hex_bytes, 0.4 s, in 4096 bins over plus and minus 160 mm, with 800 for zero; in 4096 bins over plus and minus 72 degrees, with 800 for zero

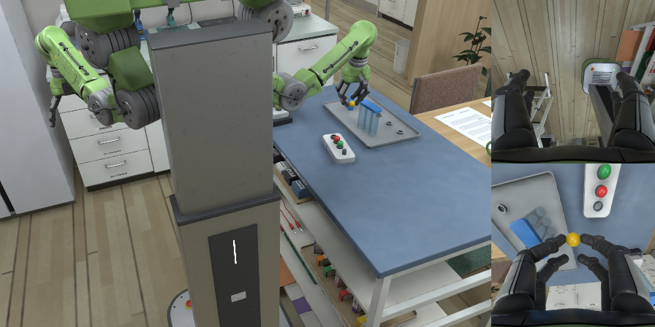R 340 688 1316, -2 98 18, -99 1 -16, 19, tips 18 -17 146, 18 18 147, -18 14 146, -18 -15 146. L -589 654 1204, 0 100 0, 95 0 32, 126, tips 18 74 147, 18 -74 147, -18 -74 147, -18 74 147. Base. Camera 841, -3 59 81, 100 4 0

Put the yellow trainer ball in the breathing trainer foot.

926A8AA38800800800F7A8008008008008008008008008008008008007FE7F7802800800800000800800800800800800800800800800800800800800800
